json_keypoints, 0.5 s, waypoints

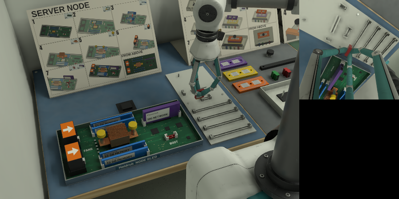R 519 -151 911, 1 0 -100, -100 -1 -1, 3, tips 0 -12 198, 4 5 197, -5 5 197. Camera -167 242 1575, 71 -23 -66, -33 -94 -2
{"arm": {"points": [518.3, -151.1, 1031.3, 531.1, -151.2, 911.4, 507.8, -151.4, 911.2], "thumb": [0.0, -11.6, 198.2], "index": [4.1, 4.6, 197.2], "middle": [-4.6, 4.5, 197.0]}}

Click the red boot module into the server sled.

{"arm": {"points": [434.3, -38.1, 1033.9, 455.0, -35.4, 914.3, 418.4, -36.0, 913.5], "thumb": [0.0, 9.2, 189.9], "index": [-11.4, -13.3, 188.0], "middle": [10.4, -13.5, 188.0]}}
